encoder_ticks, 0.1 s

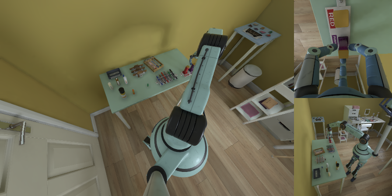R joints 70 67 48 8 63 -23, 216 -642 78, 1 2 -100, 62 -78 -1, 32, tips 0 -25 146, 21 13 146, -19 11 146. Torso joints 291. Base. Camera 17 165 744, 34 -33 -88, -70 -72 0
2846,2810,2598,2144,2770,1792,32,0,-25,146,21,13,146,-19,11,146,291,0,0,2048

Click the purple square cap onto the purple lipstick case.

2846,2810,2598,2144,2770,1792,39,0,-28,146,23,14,147,-23,14,146,291,0,0,2048
